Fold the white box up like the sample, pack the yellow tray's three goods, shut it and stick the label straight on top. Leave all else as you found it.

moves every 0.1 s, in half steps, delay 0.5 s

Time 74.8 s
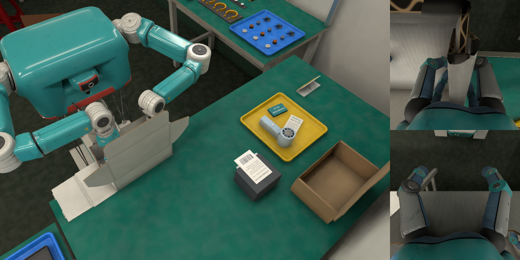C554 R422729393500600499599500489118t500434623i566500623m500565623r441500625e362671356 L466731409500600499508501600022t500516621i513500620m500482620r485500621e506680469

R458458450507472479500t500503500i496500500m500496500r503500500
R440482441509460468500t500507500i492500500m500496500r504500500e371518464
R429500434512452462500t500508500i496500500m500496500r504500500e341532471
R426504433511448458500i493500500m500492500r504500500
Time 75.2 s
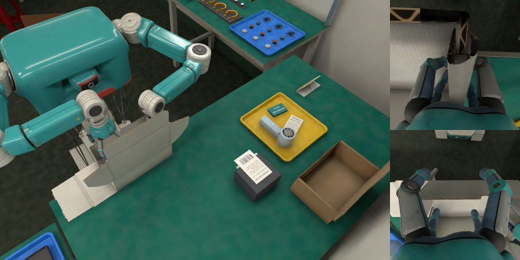C554 R421711392501600501600499490109t500439623i562500623m500561623r442500624e358662355 L467731409500600499508501600022t500516621i513500620m500482620r485500621e505680469

R426506433511446458500t500507500i496500500m500496500r504500500
R426508431511448458500i496500500m500495500r504500500
R426518431512456460500t500499500i496500500m500495500r504500500
R424530429514466461500t500499500i496500500r504500500
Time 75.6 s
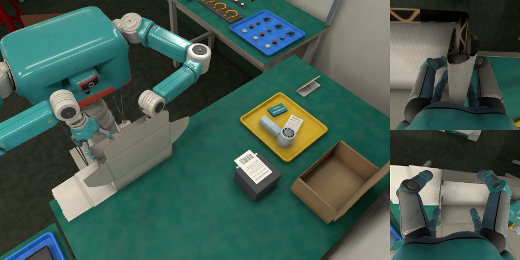C554 R411704381518598509597481513098t500445624i555500623m500556623r445500624e332664348 L466731409500600499508501600022t500516621i513500620m500482620r485500621e505680469

R422546429517480465500t500501500
R422558431517490469500i498500500e421524541
R437568445518496475500t500501500i496500500m500495500r504500500
R458574464515498479500t500508499i485500498m500484498r515500498
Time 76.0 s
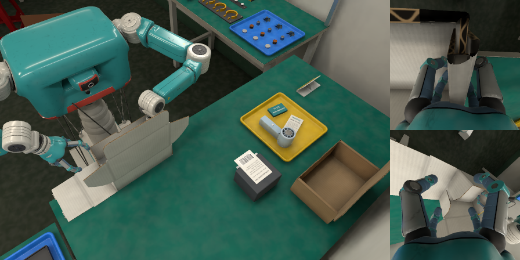C554 R395706368540587529576451543085t500452624i550500623m500550623r450500623e300673352 L466731409500600499508501600022t500516621i513500620m500482620r485500621e505680469

R493568493510498486500t500502500i496500500m500496500r504500500
R521552517505500493500i504500500m500505500r496500500
R537522530t500497500 L498524502502500502500
R540486532500500500500
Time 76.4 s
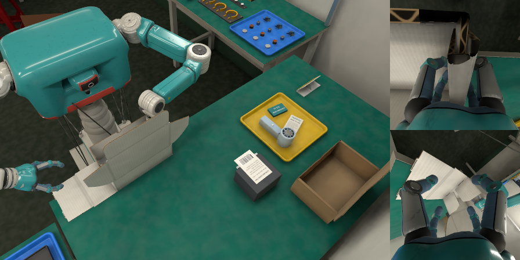C554 R379716354555570545555429544081t500452624i547500623m500547623r453500624e284679360 L466731409500600499508501600022t500516621i513500620m500482620r485500621e506681469

R532446525m500502500 Lt500499500
R523418519e510460488
R521406517
R525410518502498500500
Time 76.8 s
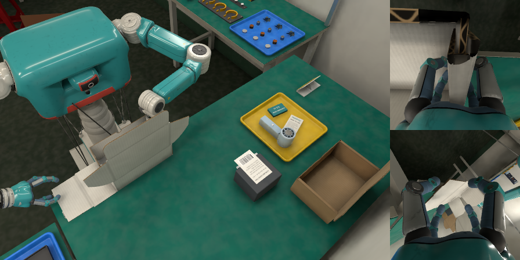C554 R379728354561561550548421538074t500455623i543500623m500543623r457500623e284687361 L466731409500600499508501600022t500516621i513500620m500482620r485500621e505681469

R530414522505498495500 L496522503
R534418523509500491500 Lt500498499i499500500r503500499
R538422524514500484500t500502500
R545428525520500474500e523512490 Lt500498500
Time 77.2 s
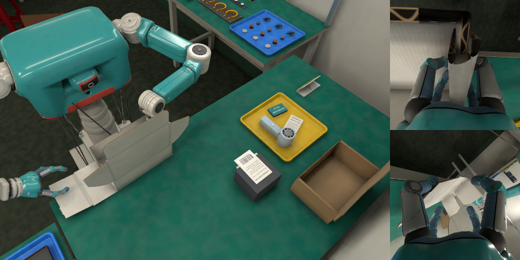C554 R385716359561562550548421539079t500453623i546500623m500546623r454500623e286681359 L467731409500600499507501600022t500516622i513500620m500482620r485500621e506681469

R555438528527500467500
R563448528532500460500t500503500
R568464532536500458500
R566480530537502464500e555598503
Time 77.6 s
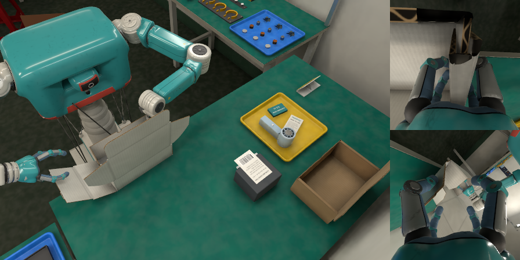C554 R392698364564557553544418535080t500452623i546500623m500546623r454500623e291679356 L467731409500600499507501600021t500516621i513500621m500482620r485500621e506681469

R549506514536504486500e546588511
R527532494538504508500e529566516
R513546482538502520500e514542512
R509552480536502525500e510536513
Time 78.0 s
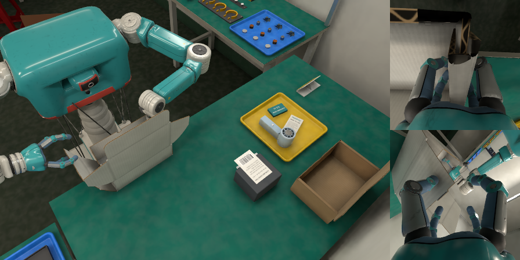C554 R404685370574527562521404517079t500453623i546500623m500546623r454500623e299690354 L466731409500600499507501600021t500516622i513500621m500482620r485500621e505680469

R509552482537502527500t500499500e510534513
R510552486537502529500t500498500
R512552486535502529500
R512550488531502529500t500498500e511516506
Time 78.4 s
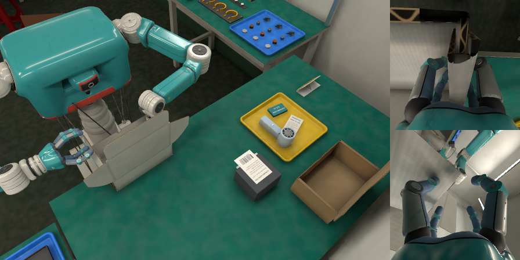C554 R413687372577505563515402489077t500456623i546500623m500546623r454500623e306705357 L466731409500600499507501600021t500516622i513500621m500482620r485500621e505681469

R513544492525502530500t500498500e513512504
R512534496515502530500t500499500e511494494
R512516502495500533500
R513502506481500531500
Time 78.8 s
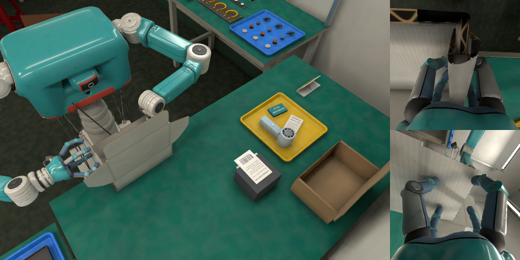C554 R415699369577503563534413463077t500455623i546500623m500546623r454500623e308710359 L466731409500600499507501600021t500516622i513500621m500482620r485500621e505681469

R509494507483500521500
hold
Ri499500500r499500500
hold
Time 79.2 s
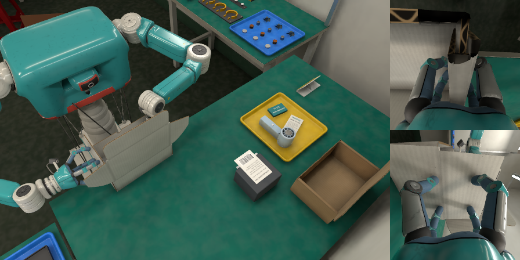C554 R417708367577512563551430451079t500453623i547500623m500546623r454500623e310708357 L466731409500600499507501600021t500516622i513500621m500482620r485500621e505681469

R504498501498500502500r499500500
R507498505488498514500m500501500
R512498510476498528500
R514498512471498535500
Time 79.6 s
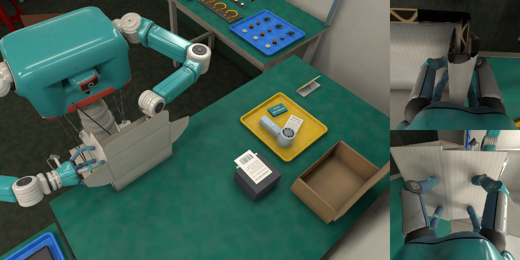C554 R418708368574527561560433457079t500453623i547500623m500546623r454500623e310702355 L466731409500600499507501600021t500516622i513500621m500482620r485500621e505681469

R514500514469498535500
R514502514469498535500
R514506512470498537500
R514512512470498537500
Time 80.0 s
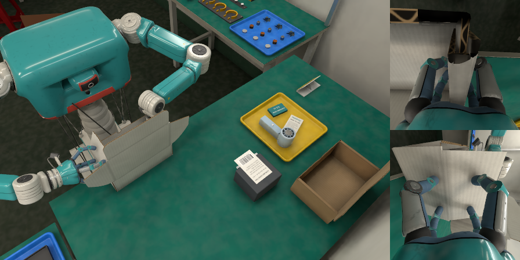C554 R419708368571539558567436462079t500453623i546500623m500546623r454500623e312696352 L466731409500600499507501600021t500516622i513500621m500482620r485500621e505681469

R512518512470498537500t500504500i497500500m500496500r504500500e560446494
R510526511470500537500t500507500i490500500m500490500r510500500e561452498
R509532509469500535500i490500499e563462502
R507532507471498533500t500506499i489500499m500489499r510500499
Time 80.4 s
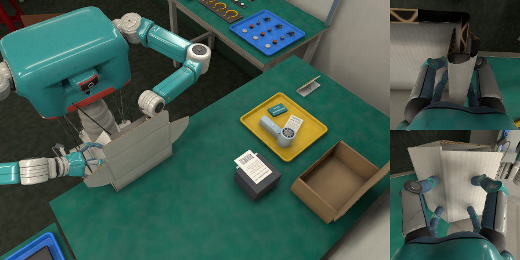C554 R421709370556568547582449475080t500453623i546500623m500547623r453500623e320682348 L466731409500600499507501600021t500516622i513500621m500482620r485500621e505681469

R505530505473498533500t500506499i491500499r509500499
R503528504475498532500t500506499i492500499m500493499r509500499
R502522502475498532500
R500518502476498530500
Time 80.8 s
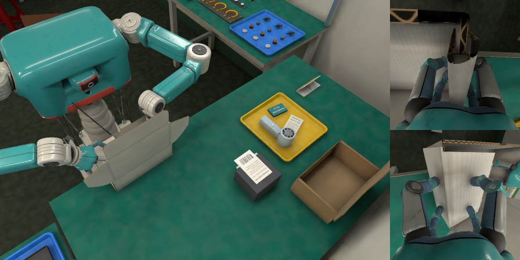C554 R423715371536589529593468484071t500457623i541500623m500542623r457500623e333672348 L466731409500600499507501600021t500516622i513500621m500482620r485500621e505680469

R498516500480500526500t500503500i496500500m500497500
R495516497486500516500t500507500i491500499m500492499r510500499
R495514495493498507500t500507499i490500498m500491498r510500498
R495510497t500507499i490500498m500491498r510500498
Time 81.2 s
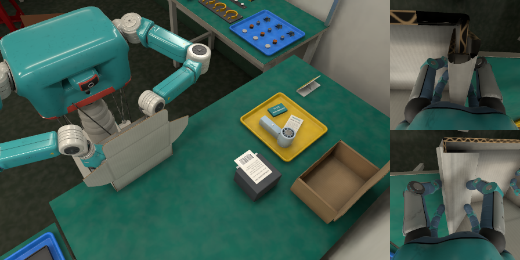C554 R422720371513599511599488489058t500463622i534500622m500535622r464500622e345667350 L466731409500600499507501600021t500516622i513500621m500482620r485500621e505681469

R498508498t500509498i487500497m500488497r512500497
Rt500509498i487500497m500489497r513500497
Rt500509498i488500497m500489497r514500496
Rt500509497i488500496m500490497r515500495
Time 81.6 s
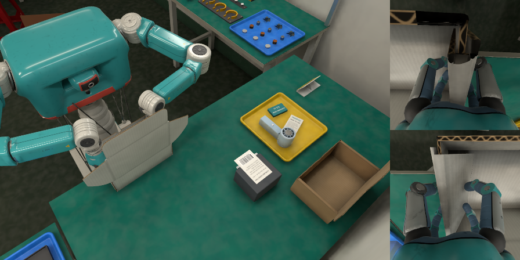C554 R421723370501600501599500490047t500469622i529500621m500529621r470500622e352665352 L466731409500600499507501600021t500516622i513500621m500482620r485500621e505681469

Rt500510497i487500495m500488496r516500494
Rt500510496i485500494m500487495r517500493
R500500500t500511496i484500493m500486494r518500493
Rt500512495i483500492m500485493r519500492
